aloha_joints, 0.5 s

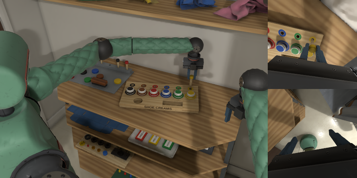R joints 70 49 -52 107 -97 115 -127, 752 -292 1079, 0 0 -100, 0 -100 0, 110. L joints 85 28 -87 62 85 -88 80, 1012 220 914, 0 1 -100, 73 -68 0, 24. Torso joints 643. Camera 101 -636 1773, 41 68 -61, 84 -55 -5
[1.485, 0.492, -1.524, 1.077, 1.490, -1.532, 1.401, 0.22, 1.227, 0.847, -0.908, 1.872, -1.691, 2.010, -2.221, 1.00, 0.643]

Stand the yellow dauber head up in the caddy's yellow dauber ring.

[1.480, 0.485, -1.523, 1.069, 1.485, -1.526, 1.400, 0.18, 1.227, 0.847, -0.908, 1.872, -1.691, 2.010, -2.221, 1.00, 0.643]
